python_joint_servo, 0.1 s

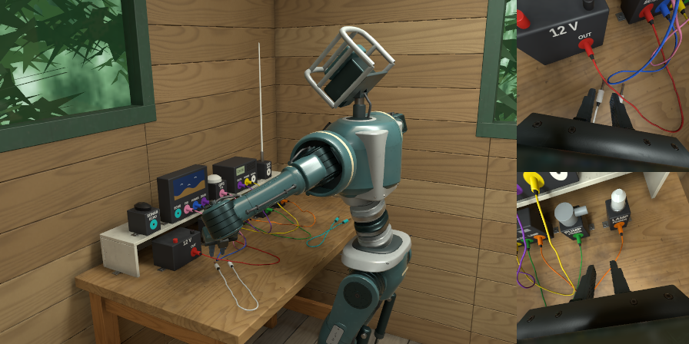R joints 82 87 -98 119 62 -52 41, 444 -397 980, 50 1 -87, 0 -100 0, 27. L joints 55 62 -83 116 50 -49 29, 446 204 887, 41 -28 -87, -57 -82 0, 27. Torso joints 466. Base. Camera -493 1345 1559, 53 -80 -26, -84 -55 -3
right.servo_j([1.435, 1.524, -1.711, 2.073, 1.088, -0.906, 0.717])
right.gripper.move(0.027)
left.servo_j([0.952, 1.080, -1.442, 2.025, 0.873, -0.849, 0.499])
left.gripper.move(0.027)
torso.move(0.466)
base.move(0.000, 0.000, 0.000)

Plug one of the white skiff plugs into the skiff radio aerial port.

right.servo_j([1.435, 1.524, -1.712, 2.074, 1.087, -0.906, 0.718])
left.servo_j([0.942, 1.075, -1.447, 2.010, 0.868, -0.832, 0.487])
